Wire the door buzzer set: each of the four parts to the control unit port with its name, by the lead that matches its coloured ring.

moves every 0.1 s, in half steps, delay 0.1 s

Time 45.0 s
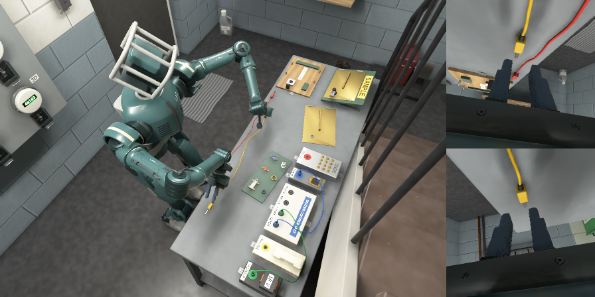C555 R471812400469577444588500452024e450732378 L544811534524576560407500538024e512738566

R498532481 L514534515498498501500e502504496
R498542484500504500500 L511546512
R500540493 L508542507
R500532497500502500500 L501532502
R500516500 L500516500
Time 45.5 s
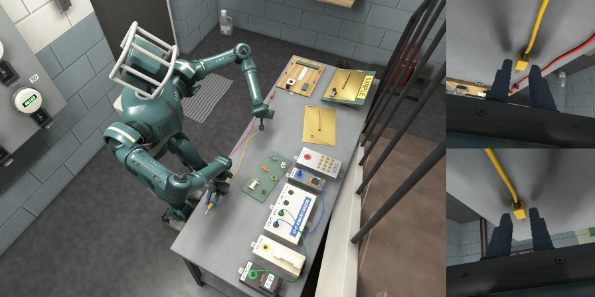C555 R470820396468577444586500450024e450737377 L547821537523577560407500537024e512740565

L500506500
hold
R500500500500500500476 L500500500500498500476
hold
hold
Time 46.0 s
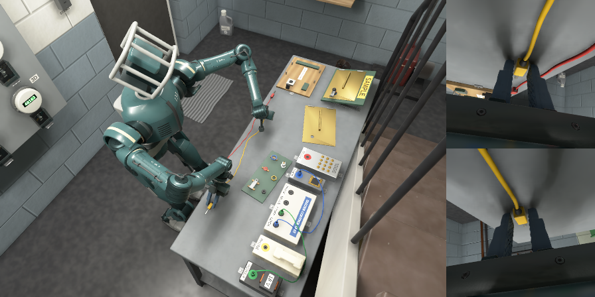C555 R470822396467576444586500449017e450738378 L547822537523577560407500536015e513741564

hold
hold
hold
R500488500504502495500 L500484500493498500500
R502474499509506488500 L499466498486496501500
R502460499512508483500 L499446496480494500500
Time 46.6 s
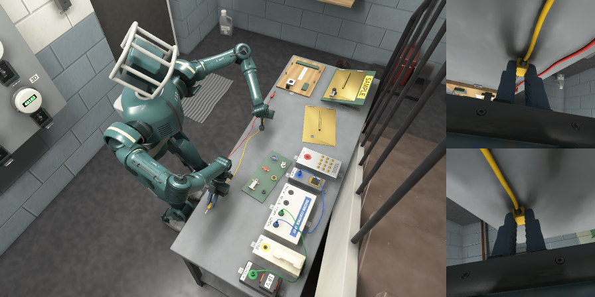C555 R470820396469578446586498448013e449738377 L547820537522579557406501535013e512740565

R500452497514510479500 L500432490476490501500
R504440495516512478500 L503416480473490500500
R507430492516512478500e443450460 L502406469473490500500
R510426490516512478500 L502406456473490500500e488472511
R512426489516512478500 L504412445473490500500e499474498
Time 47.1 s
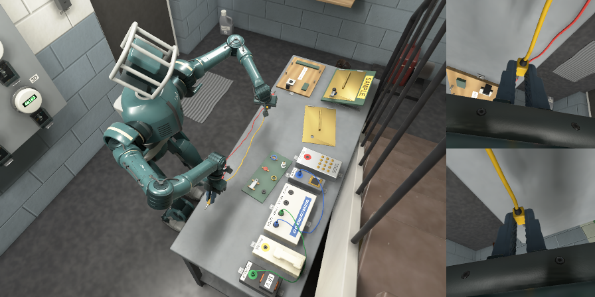C555 R472805395481590461579490439013e437727366 L547799531518591538404509526013e505735575

R515428484516512478500 L504418435473488500500e510474483
R518432481516512478500 L504428428474488502500
R522432479516512478500 L503434420473490500500
R525434477516510478500 L503442413473490500500
R530436473515510476500 L504448408473490500500
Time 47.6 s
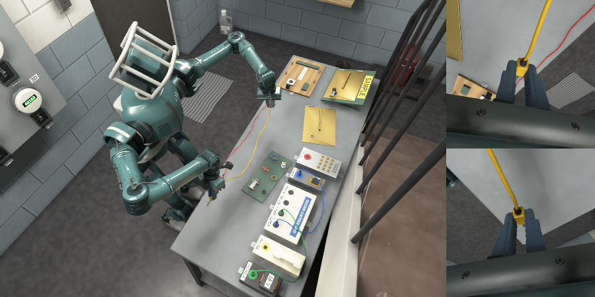C555 R476785390498597477569485429013e421719359 L548778512516598516402514513013e507728571

R533440471515512476500 L504454405470490500500
R537446465518512477500 L504462402470490500500
R541448465518512477500 L506468401471490501500e518482457
R545456459516512478500 L505474399473490500500
R548462457515510476500 L504478398472490499500
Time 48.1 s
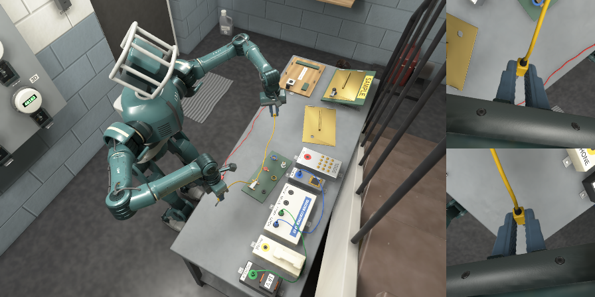C555 R486770381517598491557483420013e410718355 L550767485515598491401515499013e513723560

R549470456515510476500 L502484396470490500500
R554476455517512475500e492508496 L504488395470490500500
R554486452518512477500e495510496 L505496396471490501500
R556494451516512478500 L504502395471490501500
R556508451515512476500 L504508395470490500500
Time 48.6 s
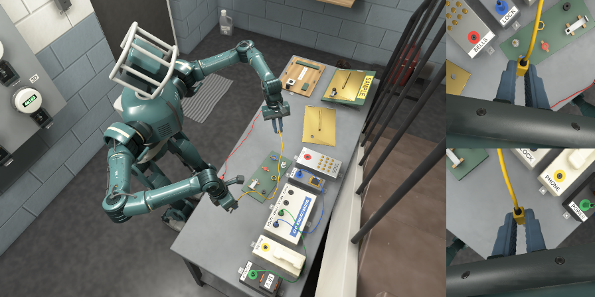C555 R500764369538593503544485412013e407721353 L551764457517593467402513486013e517723547

R554518452517512475500 L504512395472490499500e512512449
R549530456517512475500 L504522398472490499500e510516450
R546540461515512476500 L503530400472490499500e509524451
R539552469515510476500 L504544405470490500500e508536454
R530560473518510477500 L504554415470490500500
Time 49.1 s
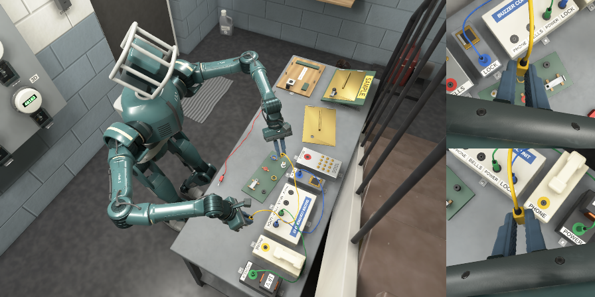C555 R514771357557581511532490406013e408729352 L552770429522581446404508474013e521727532

R518560481518512477500 L503562433470490500500
R510556490516512478500 L503566453473490500500
R505542496513510480500 L501558474477492499500
R503532498511508484500 L500546490482494499500
R502518499506504491500 L499524498
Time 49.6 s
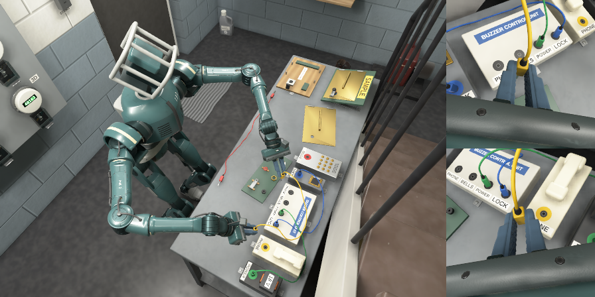C555 R518786354573567515521499402013e404741350 L553786415527566430407501464013e522740525

L500508500496500501500
hold
L501502502
hold
hold
R519508488 L521508492
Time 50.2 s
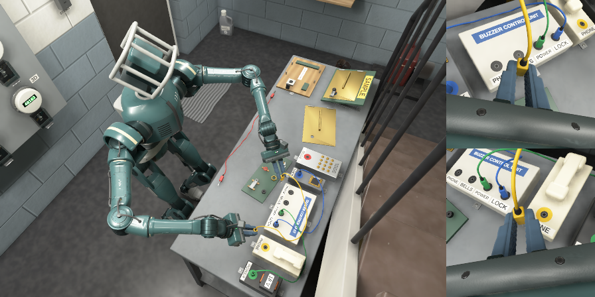C555 R518787353575564515520500402013e403743350 L553788415528564428407499464013e522743527

R538520474 L544518485502498499500
R547536465 L554532479
R542542466502500499500 L550540480
R529548476 L535546487
R516550488 L520548493499500498500
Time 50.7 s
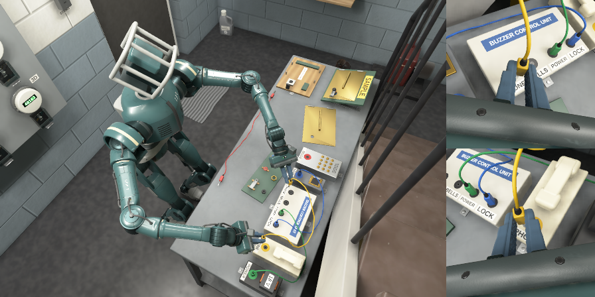C555 R526794347575564516521500402013e413748353 L563794411528565429407500463013e521747519

R506546495 L509544498
R502538499 L502536499
R500524500 L500524500
hold
hold
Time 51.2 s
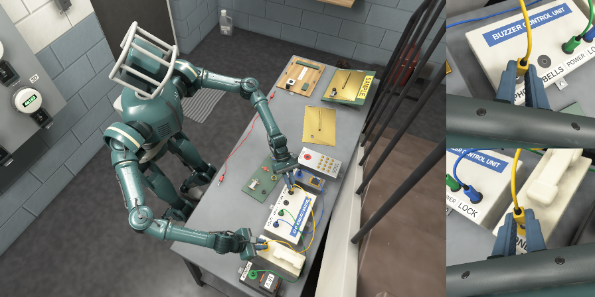C555 R529804345575564516520500402013e416754355 L565805410528564429407500463013e520753516

hold
hold
R500516500 L501514502
R500530500500500503500 L501528502
R498542501 L501540502503500500500
